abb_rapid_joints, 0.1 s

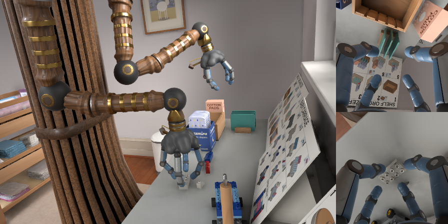R joints 8 -13 -24 102 -6 -88 5, 445 -102 42, 0 0 -100, 98 18 0, 45, tips 0 -32 179, 47 0 179, 0 32 179, -47 0 179. L joints 93 -23 -55 131 -12 -97 -72, 500 420 266, 28 14 -95, -88 42 -20, 80, tips 0 50 179, 50 0 179, 0 -50 179, -50 0 179. Torso joints 575. Camera 752 -835 526, -40 87 -29, 92 38 -13
T_ROB_R: MoveAbsJ [8.2,-13.4,-24.0,101.6,-5.8,-87.6,4.7], vmax, fine, tool0;
T_ROB_R: g_MoveTo 44.6;
T_ROB_R: Set_thumb [0.0,-32.3,178.9];
T_ROB_R: Set_index [47.2,0.2,178.7];
T_ROB_R: Set_middle [-0.1,32.0,178.6];
T_ROB_R: Set_ring [-47.0,-0.1,178.7];
T_ROB_L: MoveAbsJ [93.4,-23.1,-54.6,130.5,-12.2,-97.0,-71.7], vmax, fine, tool0;
T_ROB_L: g_MoveTo 79.6;
T_ROB_L: Set_thumb [0.0,49.6,178.6];
T_ROB_L: Set_index [49.7,0.0,178.7];
T_ROB_L: Set_middle [0.0,-49.6,178.9];
T_ROB_L: Set_ring [-49.7,0.0,178.9];
Set_torso [574.5];

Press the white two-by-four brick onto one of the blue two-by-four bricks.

T_ROB_R: MoveAbsJ [8.1,-12.9,-24.0,99.4,-5.7,-86.0,4.8], vmax, fine, tool0;
T_ROB_R: Set_thumb [0.0,-32.7,178.9];
T_ROB_R: Set_index [46.7,0.2,178.6];
T_ROB_R: Set_middle [-0.1,31.9,178.7];
T_ROB_L: MoveAbsJ [93.4,-23.1,-54.7,130.5,-12.1,-97.0,-71.6], vmax, fine, tool0;
T_ROB_L: g_MoveTo 79.7;
T_ROB_L: Set_thumb [0.0,49.7,178.6];
T_ROB_L: Set_index [49.8,0.0,178.6];
T_ROB_L: Set_middle [0.0,-49.3,178.8];
T_ROB_L: Set_ring [-49.3,0.0,178.8];
